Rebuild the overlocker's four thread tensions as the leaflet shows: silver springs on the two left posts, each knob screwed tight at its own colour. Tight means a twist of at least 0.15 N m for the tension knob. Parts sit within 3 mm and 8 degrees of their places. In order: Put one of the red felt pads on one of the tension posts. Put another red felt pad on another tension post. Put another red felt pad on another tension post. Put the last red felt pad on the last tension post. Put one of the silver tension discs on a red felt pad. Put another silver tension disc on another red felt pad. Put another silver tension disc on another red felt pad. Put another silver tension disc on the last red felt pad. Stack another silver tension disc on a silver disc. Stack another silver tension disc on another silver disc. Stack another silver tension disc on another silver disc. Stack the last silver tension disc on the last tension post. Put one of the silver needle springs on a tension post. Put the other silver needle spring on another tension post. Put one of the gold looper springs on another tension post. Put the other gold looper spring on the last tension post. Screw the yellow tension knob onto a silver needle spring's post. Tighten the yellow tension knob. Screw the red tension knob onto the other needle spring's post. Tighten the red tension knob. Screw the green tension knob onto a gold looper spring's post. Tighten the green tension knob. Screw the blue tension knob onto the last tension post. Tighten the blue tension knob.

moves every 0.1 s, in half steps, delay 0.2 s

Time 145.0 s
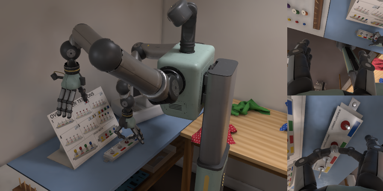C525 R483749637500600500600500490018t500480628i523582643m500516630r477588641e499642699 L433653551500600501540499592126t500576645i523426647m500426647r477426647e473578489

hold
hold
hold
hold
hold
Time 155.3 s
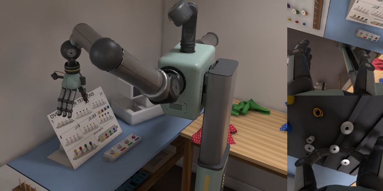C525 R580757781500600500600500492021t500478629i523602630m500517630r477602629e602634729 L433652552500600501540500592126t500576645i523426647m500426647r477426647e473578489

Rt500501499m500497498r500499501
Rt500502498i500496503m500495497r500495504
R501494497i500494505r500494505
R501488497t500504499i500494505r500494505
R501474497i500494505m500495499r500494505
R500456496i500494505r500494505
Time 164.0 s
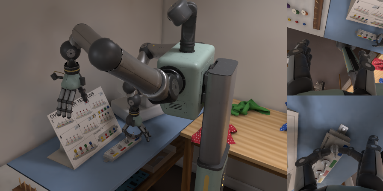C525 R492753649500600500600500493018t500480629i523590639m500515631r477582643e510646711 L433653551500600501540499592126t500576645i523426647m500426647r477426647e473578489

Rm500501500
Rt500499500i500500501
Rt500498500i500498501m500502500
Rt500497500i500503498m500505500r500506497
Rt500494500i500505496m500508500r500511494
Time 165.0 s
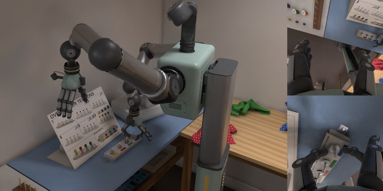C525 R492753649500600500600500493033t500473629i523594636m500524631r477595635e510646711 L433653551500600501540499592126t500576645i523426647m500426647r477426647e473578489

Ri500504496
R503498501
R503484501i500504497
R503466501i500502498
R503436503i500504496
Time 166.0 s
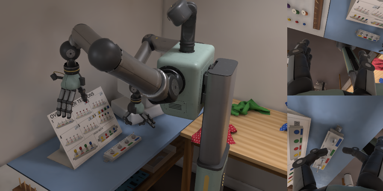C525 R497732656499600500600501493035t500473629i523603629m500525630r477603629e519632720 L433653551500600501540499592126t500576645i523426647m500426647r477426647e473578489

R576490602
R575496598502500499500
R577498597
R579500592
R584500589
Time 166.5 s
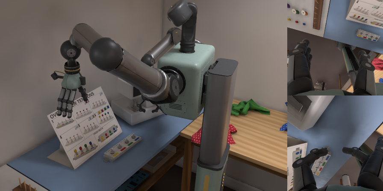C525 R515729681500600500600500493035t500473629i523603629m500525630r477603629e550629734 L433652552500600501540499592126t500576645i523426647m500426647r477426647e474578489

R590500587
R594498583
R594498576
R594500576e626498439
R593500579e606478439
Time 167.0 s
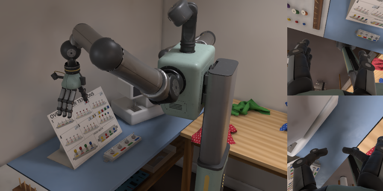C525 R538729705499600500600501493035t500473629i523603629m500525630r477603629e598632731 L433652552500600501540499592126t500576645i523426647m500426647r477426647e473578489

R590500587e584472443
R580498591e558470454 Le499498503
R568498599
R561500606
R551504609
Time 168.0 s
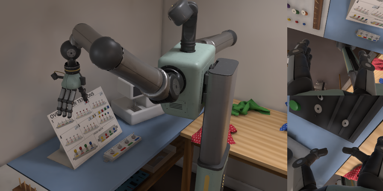C525 R575732759500600499600500493035t500473629i523603629m500525630r477603629e625626715 L433653552500600501540499592126t500576645i523426647m500426647r477426647e473577489

R542532604e436516542
R540536598
R533542577
R520548550
R511546526
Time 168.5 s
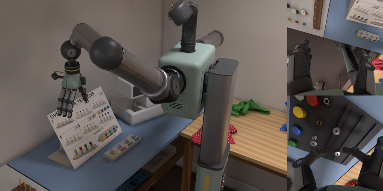C525 R586742788499600499600501493035t500473629i523603629m500525630r477603629e608630726 L433652552500600501540499592126t500576645i523426647m500426647r477426647e473577489

R505534506
R503518497
hold
hold
R499498498
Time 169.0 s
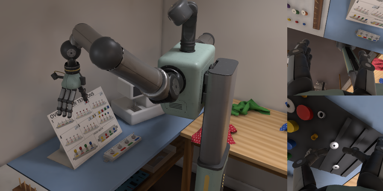C525 R588751793500600500600500493035t500473629i523603629m500525630r477603629e597635731 L433652552500600501540499592126t500576645i523426647m500426647r477426647e473577489

hold
hold
hold
R499496494
hold
hold
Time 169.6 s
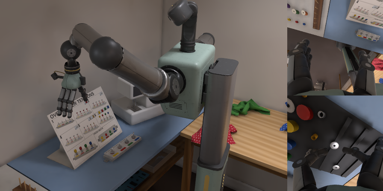C525 R588752793500600500600500493035t500473629i523603629m500525630r477603629e597635731 L433652552500600501540500592126t500576645i523426647m500426647r477426647e473577489

hold
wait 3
R501506497500498500500
R501514497
R501518497500498500500
R501518497
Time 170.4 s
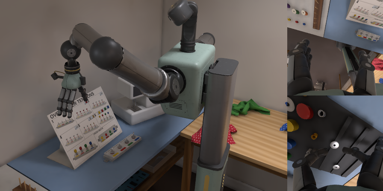C525 R588752793500600500600500493035t500473629i523603629m500525630r477603629e597635731 L433652552500600501540499592126t500576645i523426647m500426647r477426647e473577489

R501514497
R499506498
R502502499
hold
hold
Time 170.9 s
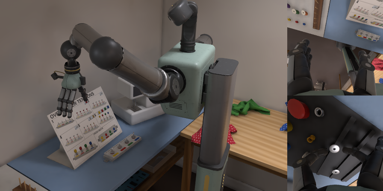C525 R588757793500600500600500494035t500473629i523603629m500525630r477603629e594638732 L433652552500600501540500592126t500576645i523426647m500426647r477426647e473577489

hold
Rt500504500m500497500
Rt500505500m500495500
hold
Rt500504500m500495500
Rm500495500
Rt500503500m500495500
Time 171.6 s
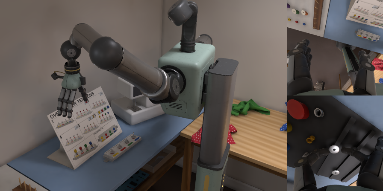C525 R588757793500600500600500494027t500476629i523603629m500521630r477603629e594638732 L433652552500600501540499592126t500576645i523426647m500426647r477426647e473577489

Rt500503500m500495500
Rt500504500m500495500
Rt500500499i500499501m500498499
Rt500502498i500495504m500496497r500497503
R499496498i500494505r500494505
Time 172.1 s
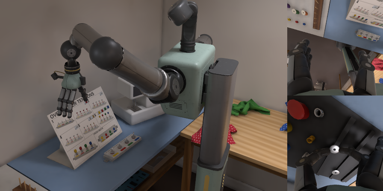C525 R588757793500600500600500494019t500479630i523603629m500516631r477603629e594638732 L433652552500600501540499592126t500576645i523426647m500426647r477426647e473577489

R499492498t500504498i500494505m500495498r500492506
R501482497i500494505r500493505
R501466497i500494505r500494505
R498444486t500503499i500493505r500493504
R489424466i500494504r500493504
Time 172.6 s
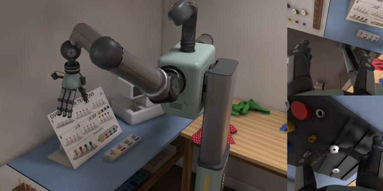C525 R588754793500600500600500494018t500480629i523595635m500515630r477594636e595637731 L433652552500600501540500592126t500576645i523426647m500426647r477426647e473577489

R478422437
R468440409i500496502r500494503e584480458
R461456393
R456464388i500496502
R455466386i500496502
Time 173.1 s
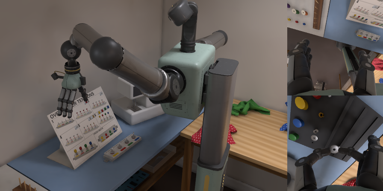C525 R581736775500600501600500494018t500479629i523587641m500515630r477584642e617629721 L433652552500600501540499592126t500576645i523426647m500426647r477426647e473577489

R455468386e541496469
R458476387498498501500e528502474
R457486385e517502484
R454492383e508500494
R448496385e492504506
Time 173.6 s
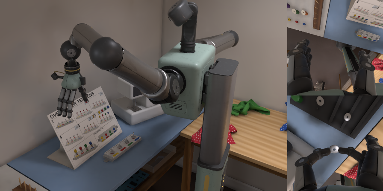C525 R569729744500600501600500495018t500479629i523583643m500515630r477583642e628627713 L433653552500600501540499592126t500576645i523426647m500426647r477426647e473578490

R441500393e475506522
R431500400e452510539
R420498409e426512555
R412498412
R408498417
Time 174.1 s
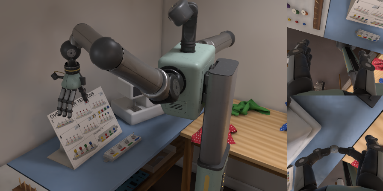C525 R554729718500600501600500495018t500479629i523583643m500515630r477583642e623628717 L433652552500600501540499592126t500576645i523426647m500426647r477426647e473577490

R409500420
R408498418
R410498413e338518535
R418498410498500501500e337508518
R420498405e325494500
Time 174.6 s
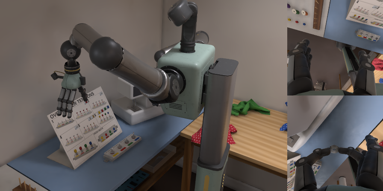C525 R528729696500600500600500496018t500479629i523583643m500515630r477583642e589633733 L433652552500600501540500592126t500576645i523426647m500426647r477426647e473577490

R425498402e318472481
R427498401e323468461
R429500400e338484443
R431504400e350484429
R431506400e365486418
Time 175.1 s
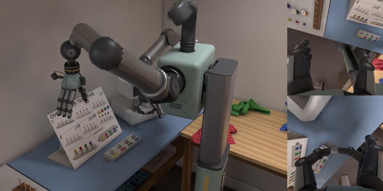C525 R507729670500600500600500496018t500479629i523583643m500515630r477583642e541630731 L433653552500600501540500592126t500576645i523426647m500426647r477426647e473577489

R431510400498498501500e383502415
R432514403
R432516403
R433518405
R431516404
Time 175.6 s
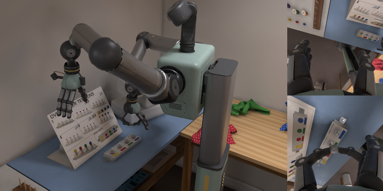C525 R487732643500600500600500496018t500479629i523583643m500515630r477583642e506629709 L433653551500600501540499592126t500576645i523426647m500426647r477426647e474577489

R435516409
R440516415e454512409
R452518432
R464522450
R479526468
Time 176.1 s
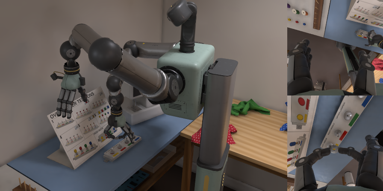C525 R468738616501600500600499496018t500479629i523583643m500515630r477583642e487635679 L433653551500600501540499592126t500576645i523426647m500426647r477426647e474577489

R492524488
R499516498
hold
hold
hold
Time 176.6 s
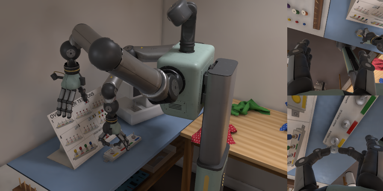C525 R464743612500600500600500496018t500479629i523583643m500515630r477583642e486639674 L433653551500600501540499592126t500576645i523426647m500426647r477426647e474577489

hold
hold
R504500505
hold
hold
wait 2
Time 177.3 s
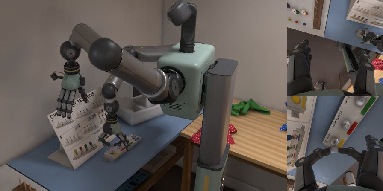C525 R464743612500600500600500496018t500479629i523583643m500515630r477583642e486639674 L433653551500600501540499592126t500576645i523426647m500426647r477426647e474577489

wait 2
R503500503
R503504503
R503506503
R503506501
R503504501
R503504501
R503504501
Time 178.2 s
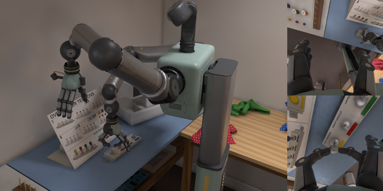C525 R465745612500600500600500496018t500479629i523583643m500515630r477583642e486640674 L433653551500600501540499592126t500576645i523426647m500426647r477426647e474577489

R503504501
R501504502
R501506502
R503508501
R503508501
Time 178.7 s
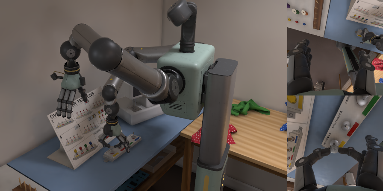C525 R465746612500600500600500496018t500479629i523583643m500515630r477583642e486641674 L433653551500600501540499592126t500576645i523426647m500426647r477426647e474577489

R503508501
R503508501
R503508501
R503508501
R503508501
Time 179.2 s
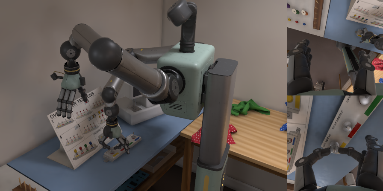C525 R464749612500600500600500496018t500479629i523583643m500515630r477583642e486643673 L433653551500600501540499592126t500576645i523426647m500426647r477426647e474577489

R503508501
R503508501
R503508501
R503506501
R503504501
